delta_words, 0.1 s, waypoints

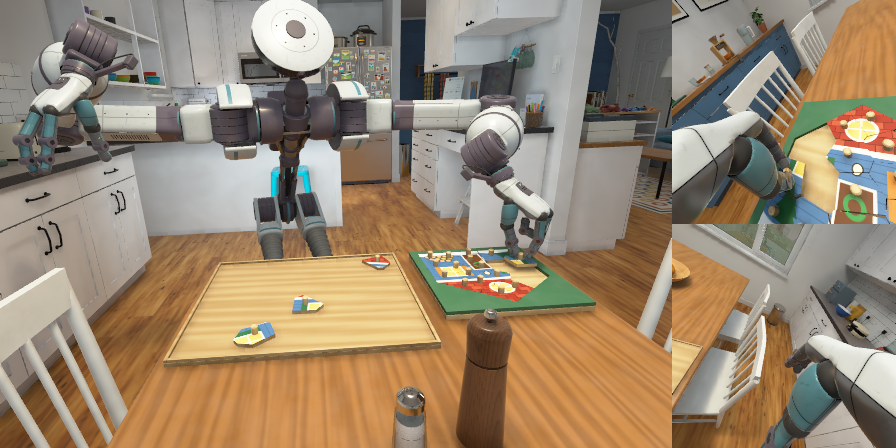R -529 95 781, 0 100 0, -29 0 -96, 119, tips 21 -14 152, 30 130 154, 6 130 155. L 425 356 848, 0 100 0, -76 -1 64, 0, tips 22 -44 153, 25 -72 154, 9 -56 78. Base. Camera 407, -1 31 95, 100 4 0

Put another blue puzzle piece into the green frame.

R right 0t500500500 L right 0 ccw 2t502491498i501508498m500500500 B500500500
